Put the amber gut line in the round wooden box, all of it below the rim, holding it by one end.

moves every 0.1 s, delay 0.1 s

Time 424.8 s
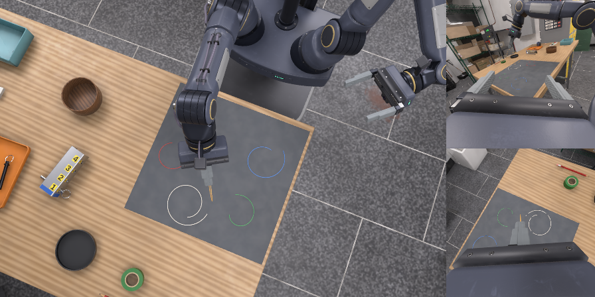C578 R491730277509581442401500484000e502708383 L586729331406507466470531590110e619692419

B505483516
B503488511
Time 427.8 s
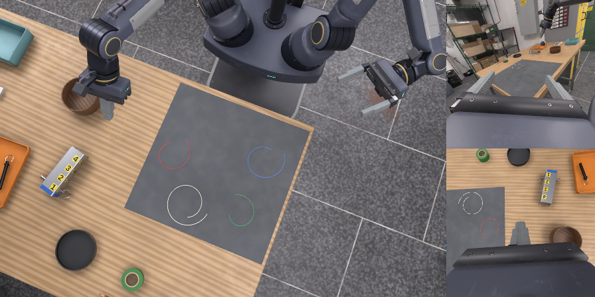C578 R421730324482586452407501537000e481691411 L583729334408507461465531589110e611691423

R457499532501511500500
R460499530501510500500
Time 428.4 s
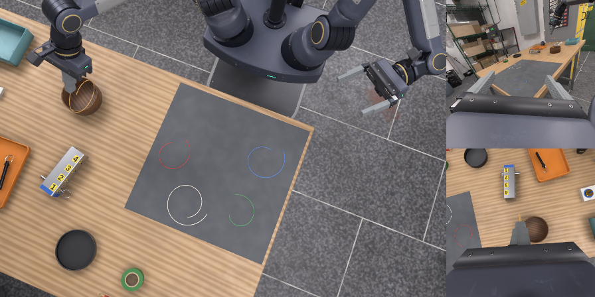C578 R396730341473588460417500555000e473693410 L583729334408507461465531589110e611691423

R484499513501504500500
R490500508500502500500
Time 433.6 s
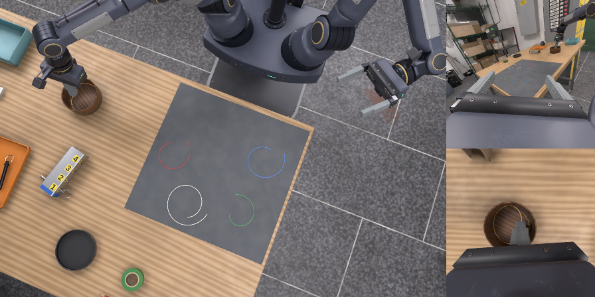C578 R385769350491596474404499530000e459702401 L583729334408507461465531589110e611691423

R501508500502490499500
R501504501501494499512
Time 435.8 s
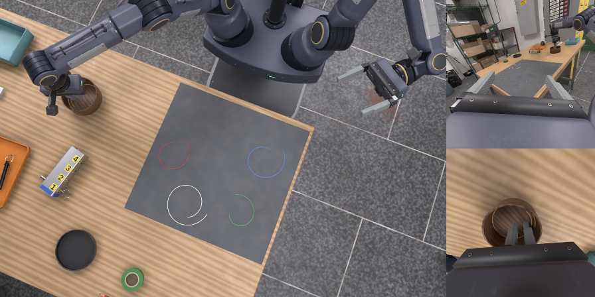C578 R387772349499600503400500494012e453714389 L583729334408507461465531589110e611691423

R506475502490503500500
R509470504488504500525
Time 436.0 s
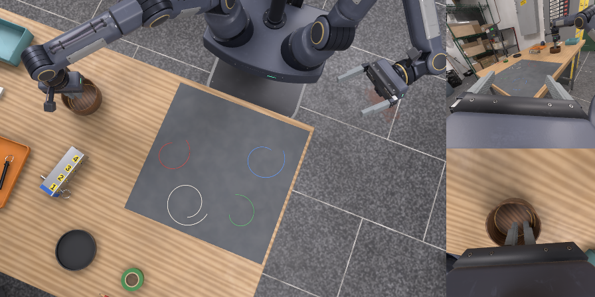C578 R387768349500600499400499496012e454712392 L583729334408507461465531589110e611691423

R514467508486504500500
R518466512485504500526
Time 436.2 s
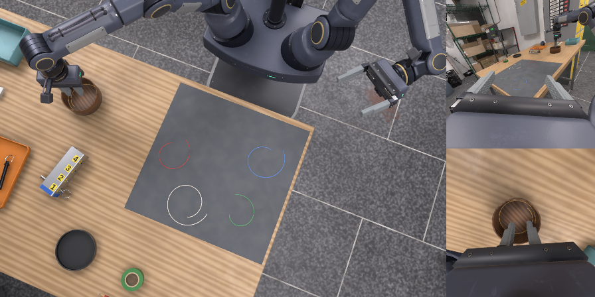C578 R390761350499599487400499499037e458704400 L583729334408507461465531589110e611691423

R522466515485504500500e523470544
R522467516485504500524e522474548
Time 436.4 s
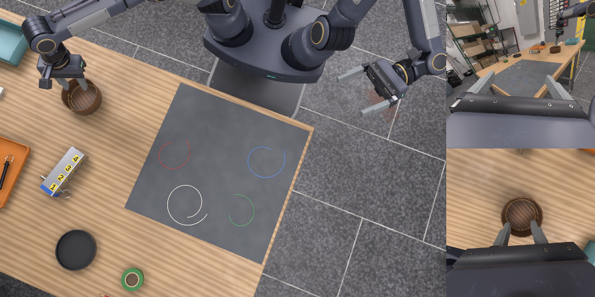C578 R393755352499598479400499502051e460700405 L583729334408507461465531589110e611691423

R521470515487504500500
R517475513489503500507
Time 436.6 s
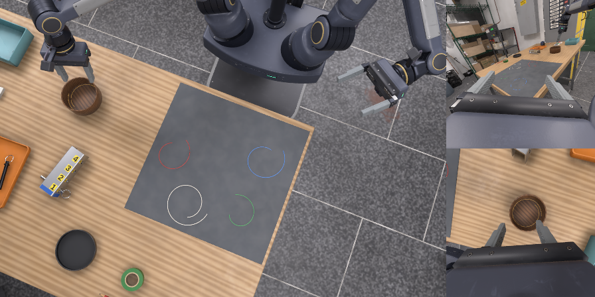C578 R397748355498595468400499505073e465694415 L583729334408507461465531589110e611691423

R512483509492502500500
R508489506495502500500
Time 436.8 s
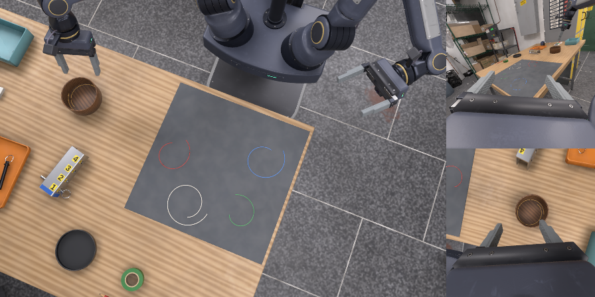C578 R402742359497591459400500508080e468691429 L583729334408507461465531589110e611691423

R504494503498501500500
hold
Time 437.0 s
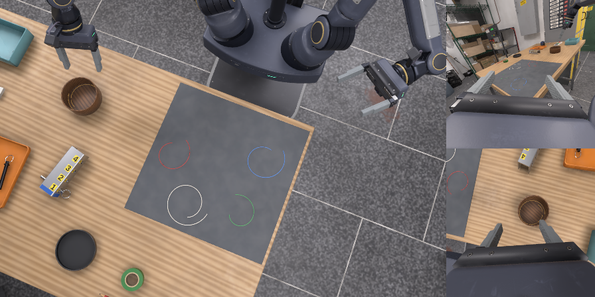C578 R403740359496590456400500509080e468690432 L583729334408507461465531589110e611691423

hold
hold
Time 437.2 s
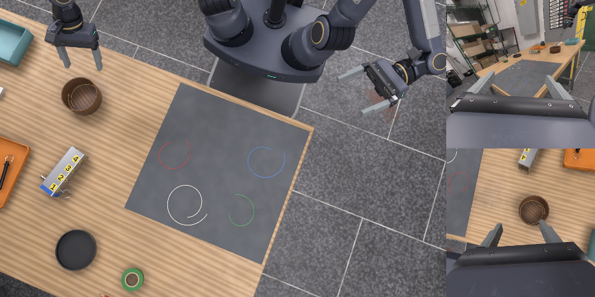C578 R403740360496590456400500509080e468690432 L583729334408507461465531589110e611691423

hold
hold
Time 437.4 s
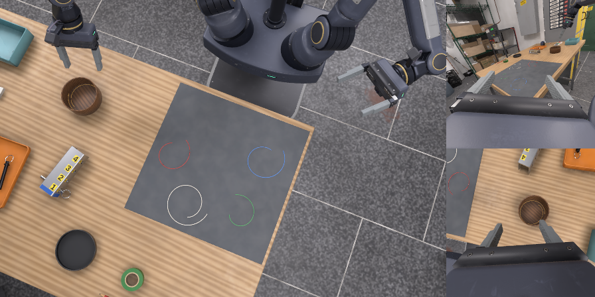C578 R403740360496590456400500509080e468690432 L583729334408507461465531589110e611691423

hold
hold
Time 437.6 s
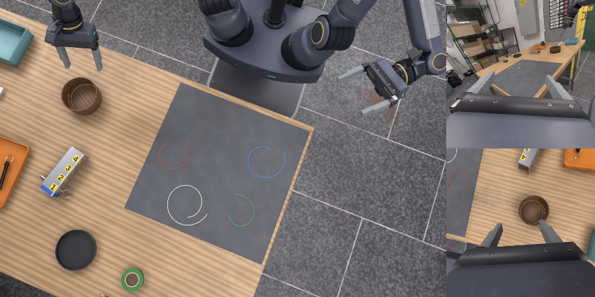C578 R403740360496590456400500509080e468690432 L583729334408507461465531589110e611691423

hold
hold
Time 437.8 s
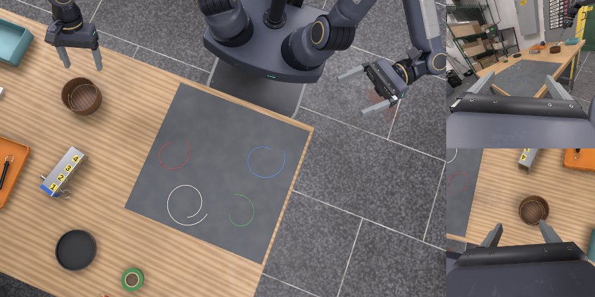C578 R403740360496590456400500509080e468690432 L583729334408507461465531589110e611691423

hold
hold
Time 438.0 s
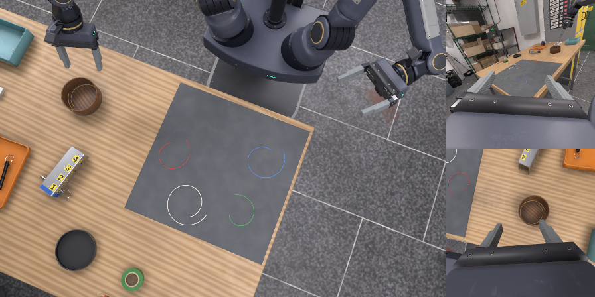C578 R403740360496590456400500509080e468690432 L583729334408507461465531589110e611691423

done
